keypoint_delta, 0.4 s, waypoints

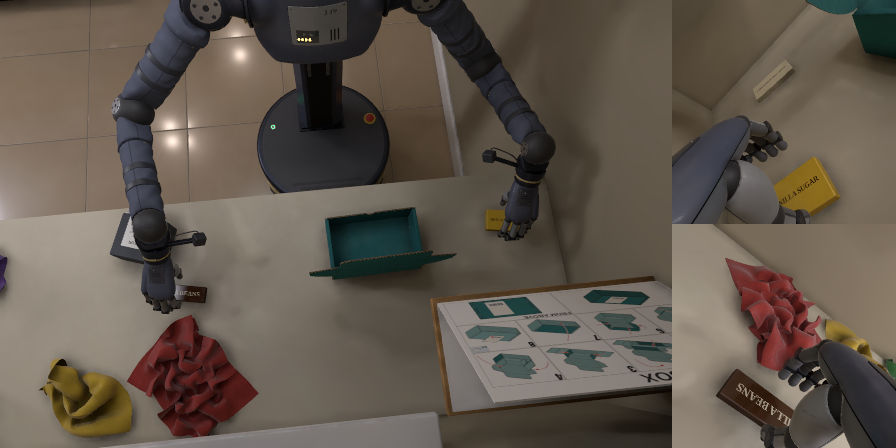R -387 1221 140, -2 100 -5, -3 -5 -100, 53, tips 15 13 124, 21 81 125, 4 81 125, -12 81 122, -27 83 109. L 428 1224 322, 1 100 -5, 11 5 99, 71, tips 15 -4 124, 21 -89 125, 4 -90 125, -12 -90 122, -27 -90 109. Base. Camera 1279, 0 97 24, 100 0 0

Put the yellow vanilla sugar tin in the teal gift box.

R486505496507499501499500502t500500500i500500500m500500500r500500500l500500500 L510503502493499509499501499t500500500i500500500m500500500r500500500l500499500 B500500500
